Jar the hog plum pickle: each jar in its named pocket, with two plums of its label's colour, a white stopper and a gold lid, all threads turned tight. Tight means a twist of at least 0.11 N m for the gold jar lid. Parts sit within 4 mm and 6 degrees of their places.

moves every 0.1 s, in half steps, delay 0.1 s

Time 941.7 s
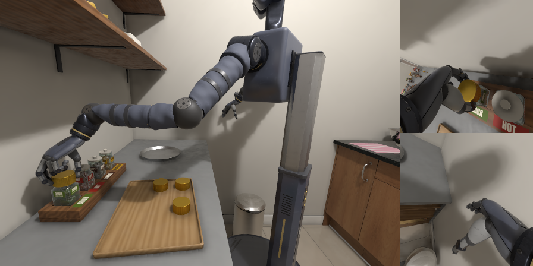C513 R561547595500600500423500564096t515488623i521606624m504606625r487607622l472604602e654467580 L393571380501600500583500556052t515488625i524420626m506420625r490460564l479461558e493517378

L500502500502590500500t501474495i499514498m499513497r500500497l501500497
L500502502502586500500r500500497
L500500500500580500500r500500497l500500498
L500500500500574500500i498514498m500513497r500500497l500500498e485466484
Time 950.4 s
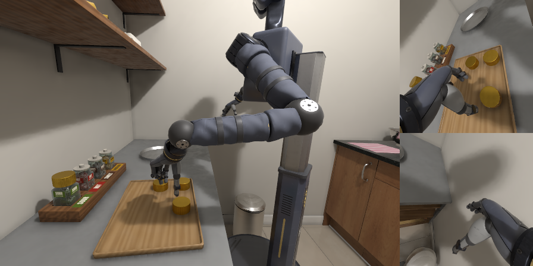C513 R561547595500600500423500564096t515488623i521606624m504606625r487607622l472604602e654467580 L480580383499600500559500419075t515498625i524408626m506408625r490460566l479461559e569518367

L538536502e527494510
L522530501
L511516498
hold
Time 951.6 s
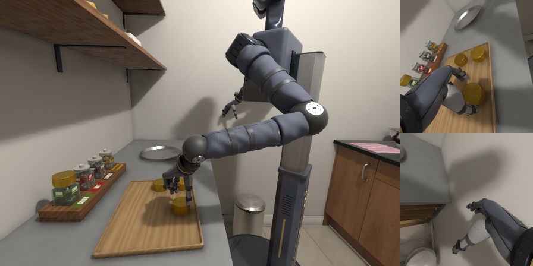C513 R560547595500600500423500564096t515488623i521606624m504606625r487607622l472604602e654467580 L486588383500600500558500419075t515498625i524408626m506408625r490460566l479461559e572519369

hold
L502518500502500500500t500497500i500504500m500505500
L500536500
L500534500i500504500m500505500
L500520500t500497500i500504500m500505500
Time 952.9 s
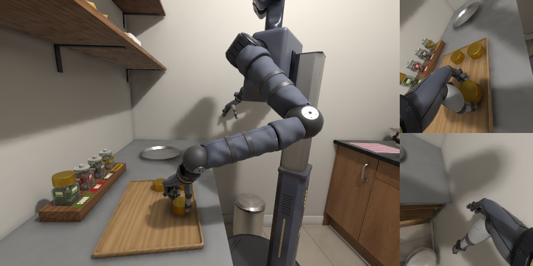C513 R560547595500600500423500564096t515488623i521606624m504606625r487607622l472604602e654467580 L486594383500600500558501419055t516492625i524421626m506422626r490460566l479461559e571521370

Lt500488499i500504499m500504498r500500498l500500498
Lt501478498i499506499m500507498r500500497
Lt501476497i499509498m500509497l500500497
L500498500t502476497i499512498m500512497r500500497
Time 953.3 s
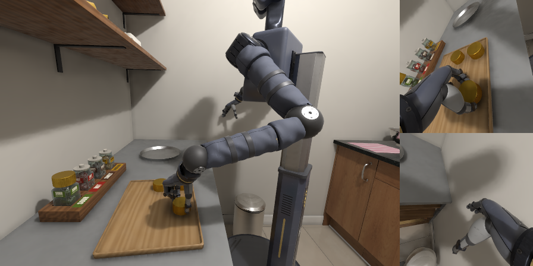C513 R560547595500600500423500564096t515488623i521606624m504606625r487607622l472604602e654467580 L486594383500600500558501419052t515490624i524422625m506423625r490460564l479461558e571521370

L496480501i499513498m500513497r500500497l501499498
L489458504500498500500l501499498
L465444509500478500500r500500497l501499498
L442440514500454498500
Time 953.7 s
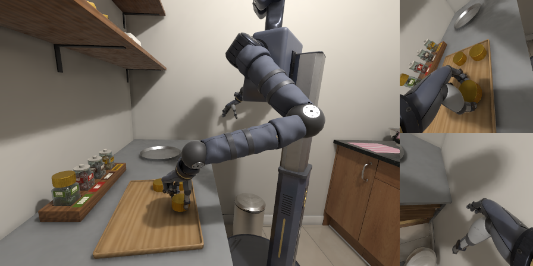C513 R560547595500600500423500564096t515488623i521606624m504606625r487607622l472604602e654467580 L484588383500600500560500420051t516490625i524423625m506424625r490460561l479460555e571520369

L424442518500438500500r500499497l500500498e484528519
L414448520500432500500e470546532
L409454523500430500500l500500498e451560545
L405458524500430500500e433566555
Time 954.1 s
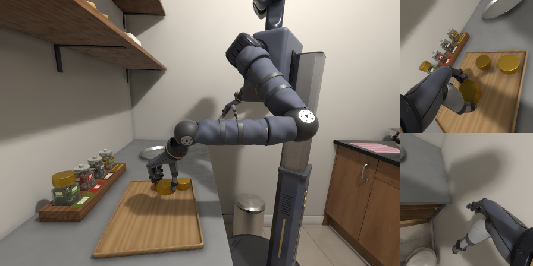C513 R561547595500600500423500564096t515488623i521606624m504606625r487607622l472604602e654467580 L467576387500600500589500455051t516490625i524423625m506424625r491459558l479459553e565529375

L403462524500430500500r499499499l500499498e416570568
L403466522498428500500
L403468524496428501500
L402470526493430505500r500499499
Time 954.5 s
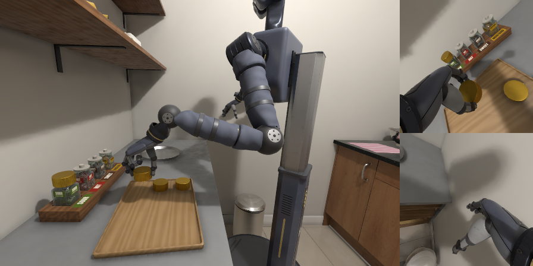C513 R560547595500600500423500564096t515488623i521606624m504606625r487607622l472604602e654467580 L447568392500600500600500506051t516490625i524423625m506424625r490459557l478459551e544542391

L402474526490430506500
L402476526488430508500
L400478527488430510500
L400480527489430512500
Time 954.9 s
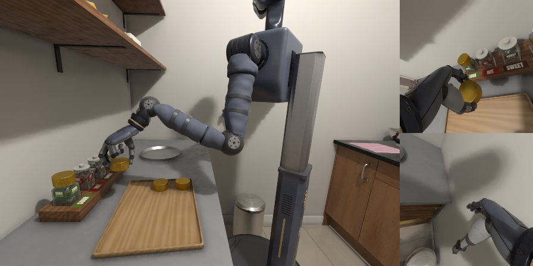C513 R560547595500600500423500564096t515488623i521606624m504606625r487607622l472604602e654467580 L428563396497600494587506550051t516490625i524423625m506424625r490458556l478458551e525546406

L402484528491432514500
L404490528491436514500
L412496526489454512500
L424502520490476508500
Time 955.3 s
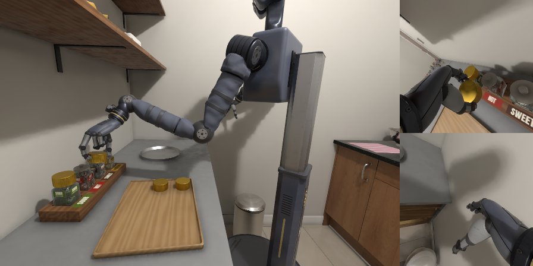C513 R560547595500600500423500564096t515488623i521606624m504606625r487607622l472604602e654467580 L404559402492598483547518587051t516490625i524423625m506424625r490458556l478458551e496537427

L446514513
L470524508
L487520503
hold
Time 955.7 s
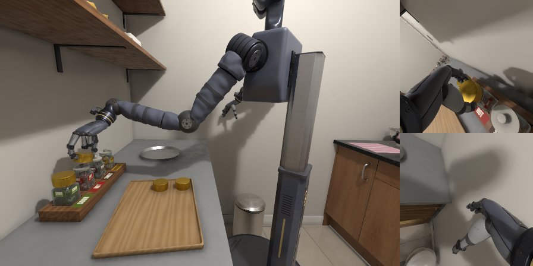C513 R560547595500600500423500564096t515488623i521606624m504606625r487607622l472604602e654467580 L394562405491597479541522589051t516490625i524423625m506424625r490458556l478458551e489532429

hold
hold
L502512500500500502500
L504522499498498502500
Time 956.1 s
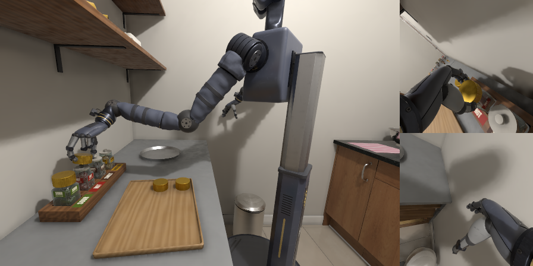C513 R560547595500600500423500564096t515488623i521606624m504606625r487607622l472604602e654467580 L394564405490597479540523589051t516490625i524423625m506424625r490458556l478458551e489532429

L503520497
L499510494500500500500
L496506489504500499500
L494504489507500497500
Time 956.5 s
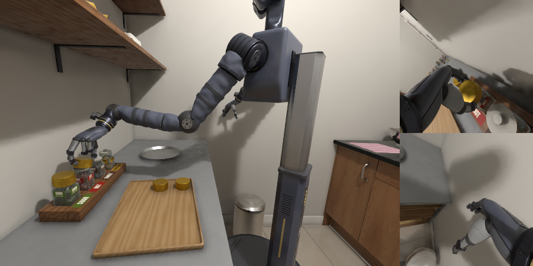C513 R560547595500600500423500564096t515488623i521606624m504606625r487607622l472604602e654467580 L394567404491597480540522589051t516490625i524423625m506424625r490458556l478458551e489532429

L494504489514500493500
L496508491523500491500
L495510493525500489500
L497510493521502490500
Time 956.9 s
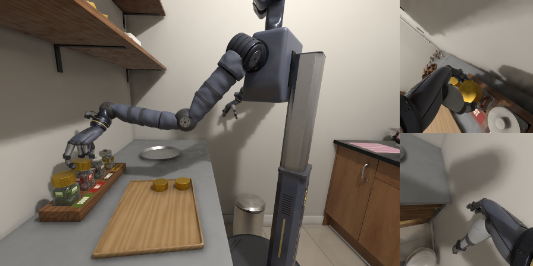C513 R560547595500600500423500564096t515488623i521606624m504606625r487607622l472604602e654467580 L393568402497600493541507591051t516490625i524423625m506424625r490458556l478458551e486530428

L500506498511502494500
L502504502504500499500
hold
hold
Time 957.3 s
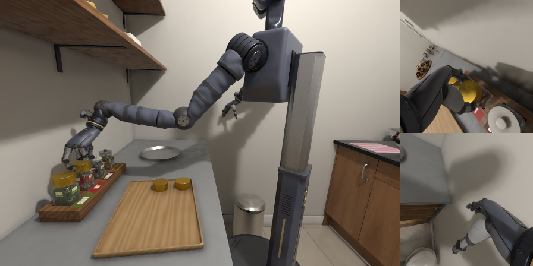C513 R560547595500600500423500564096t515488623i521606624m504606625r487607622l472604602e654467580 L393569402499600499541501591051t516490625i524423625m506424625r490458556l478458551e485529428

hold
hold
hold
L500502500500530498500t502475496r500499500
L498502500502562498500t502474496i499513498e536530459
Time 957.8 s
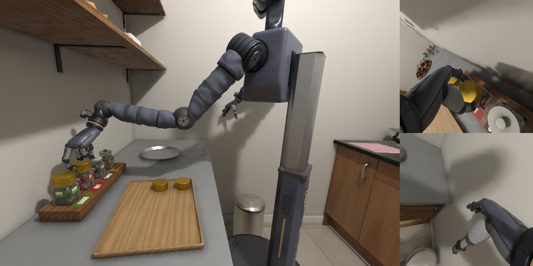C513 R560547595500600500423500564096t515488623i521606624m504606625r487607622l472604602e654467580 L393569403500600499549501587051t516490625i524423625m506424625r490458556l478458551e486530426

L498502498502584498500t502473496m499513497
L498502500502598500500
L498502500500604500500t501474496
L500502502500606500500
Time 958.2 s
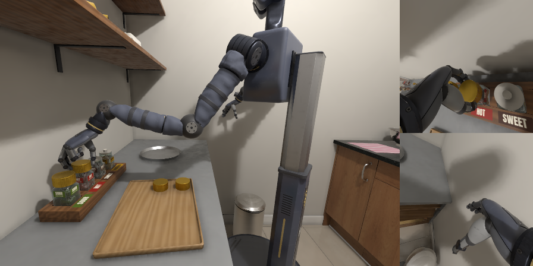C513 R561547595500600500423500564096t515488623i521606624m504606625r487607622l472604602e654467580 L392569403500600500593500537051t517490625i524423625m506424625r490457556l478458551e494535412

L500502502502606500500
L500502502502606500500
L502502502502606500500
L502502502502604500500
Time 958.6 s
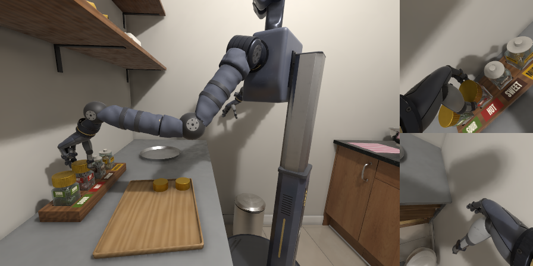C513 R561547595500600500423500564096t515488623i521606624m504606625r487607622l472604602e654467580 L392570403500600499592500461051t517490625i524423625m506424625r490457556l478458551e492528396

L502502500502592500500t500474496
L502502500500576500500
L502500500500544500500
L502500498500516498500
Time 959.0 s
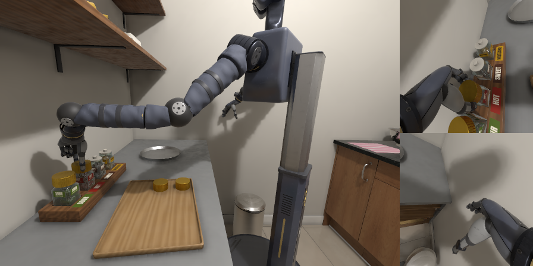C513 R560547595500600500423500564096t515488623i521606624m504606625r487607622l472604602e654467580 L392570404499600500559500419051t516490625i524423625m506424626r490457556l478458551e482518393

hold
hold
L500502500500502500500t500480498i499510499m500510498
L500502500500504500500t500493500i500503500m500503500
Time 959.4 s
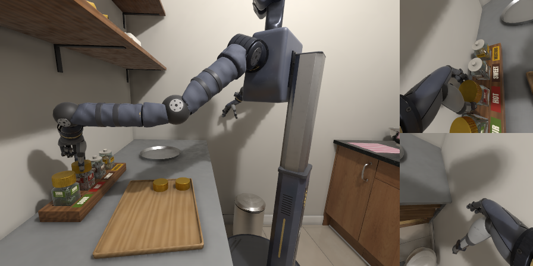C513 R560547595500600500423500564096t515488623i521606624m504606625r487607622l472604602e654467580 L392570403500600500558500419051t516490625i524423625m506424626r490457556l478458551e481517393

L500502500500500500500t500501500i500499500m500499500
L500502500500492500500t500502500i500498500m500498500
L500502498500468500500t500503500i500497500m500497500
L500500498500440500500t501504500i500496500m500496500e549550500
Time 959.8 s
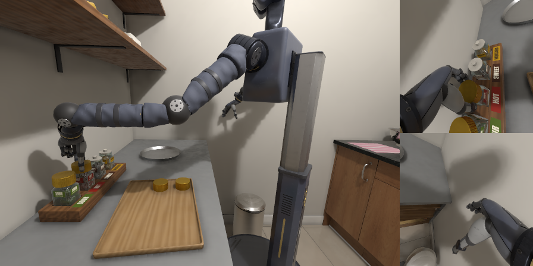C513 R560547595500600500423500564096t515488623i521606624m504606625r487607622l472604602e654467580 L392570403500600500565500424056t515493625i524420625m506421626r490457556l478458551e483519393

L502498498500416500500t500505500i500493500m500491500r500501502l500500503
L502498498500402500500t500501500r500502506l500501503e556558526
L502500500500396500500t499498500r500501504l501502506
L500500502500396500500r500501503l500501504
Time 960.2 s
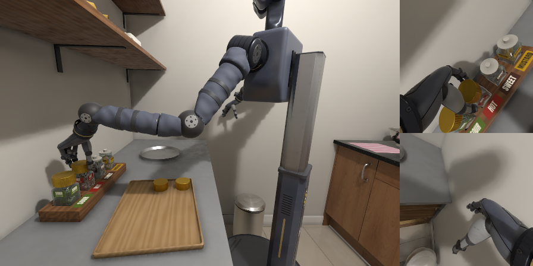C513 R561547595500600500423500564096t515488623i521606624m504606625r487607622l472604602e654467580 L393570403500600500598500482067t515495625i524414625m506413626r490459561l478460554e495531398

L498498502500396500500r500502503l500500503
L498498500498394500500r500502504l500500502
L500500502498394500500
L500500502498398500500
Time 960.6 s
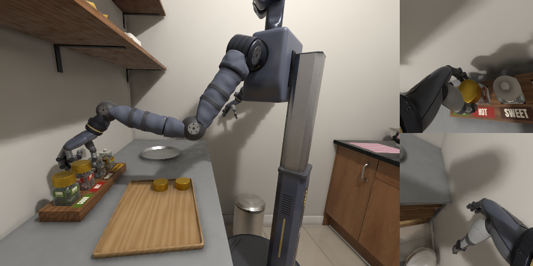C513 R560547595500600500423500564096t515488623i521606624m504606625r487607622l472604602e654467580 L393570403500600501588500548065t515493625i524414625m506413626r490461564l478460558e495535410

L500498502498408500500r500499501l500500501
L500498502498424498500r500499501
L500498502498456498500
Ll500501501
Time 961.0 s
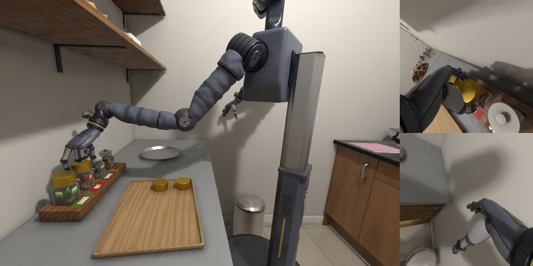C513 R560547595500600500423500564096t515488623i521606624m504606625r487607622l472604602e654467580 L393570403500600500542500591065t515493625i524414625m506413626r490460566l478460559e485529426

hold
Ll501501501
Lt500497500i500504500m501504500
L500500500500502500500t500496500i500505500m501505500
